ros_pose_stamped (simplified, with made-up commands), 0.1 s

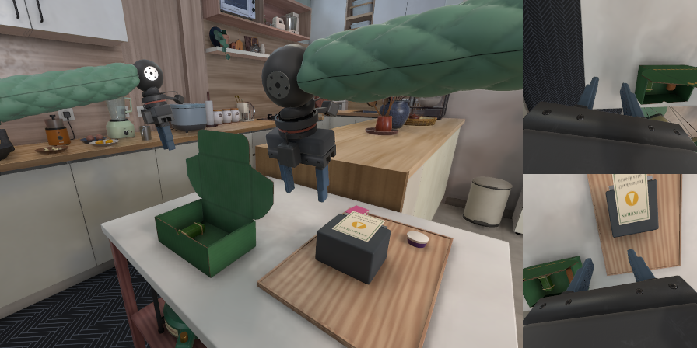R 742 -59 188, 27 -9 -96, -32 -95 0, 62. L 907 408 214, 6 -16 -99, -51 -85 11, 40. Base. Camera 305 -138 364, 89 34 -31, 36 -93 -1
right_pose: {position: {x: 0.7419, y: -0.0592, z: 0.1883}, orientation: {x: 0.976, y: -0.162, z: 0.143, w: 0.023}}
right_gripper: {position: 0.0617}
left_pose: {position: {x: 0.9071, y: 0.4081, z: 0.2136}, orientation: {x: 0.961, y: -0.262, z: 0.049, w: 0.070}}
left_gripper: {position: 0.0398}
base: {forward: 0.0000, left: 0.0000, turn_left: 0.000}

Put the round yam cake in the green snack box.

right_pose: {position: {x: 0.7683, y: -0.1155, z: 0.1728}, orientation: {x: 0.976, y: -0.162, z: 0.143, w: 0.025}}
left_pose: {position: {x: 0.9074, y: 0.4085, z: 0.2135}, orientation: {x: 0.961, y: -0.262, z: 0.049, w: 0.070}}
base: {forward: 0.0001, left: 0.0000, turn_left: 0.000}
